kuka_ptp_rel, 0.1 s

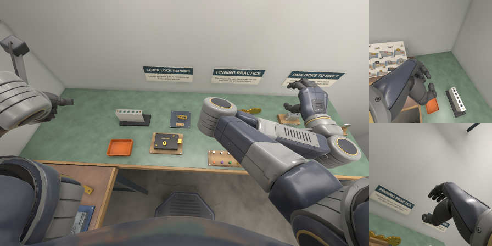R joints -25 69 110 123 24 -99 -95, 478 -358 353, 76 -4 -65, 64 -3 76, 50, tips 15 14 124, 21 79 126, 4 79 125, -12 80 122, -28 82 109. L joints 94 92 -69 139 59 -105 143, 360 387 405, 60 -4 -80, 6 -99 9, 6, tips 17 -32 106, 18 -62 107, 6 -43 74, -10 -40 66, -21 -39 60. Torso joints 773. Base. Head 3 58. Camera 101 5 739, 53 3 -85, 5 -100 0

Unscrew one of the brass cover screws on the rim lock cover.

R: PTP_REL {A1 0.01, A2 -0.16, A3 0.32, A4 -0.10, A5 0.29, A6 -0.04, A7 -0.17}
R: GRIP(50.3)
L: PTP_REL {A1 -3.29, A2 -2.65, A3 -2.38, A4 -1.78, A5 -3.06, A6 1.36, A7 -3.66}
L: GRIP(6.2)
SET_torso({t1 1.6})
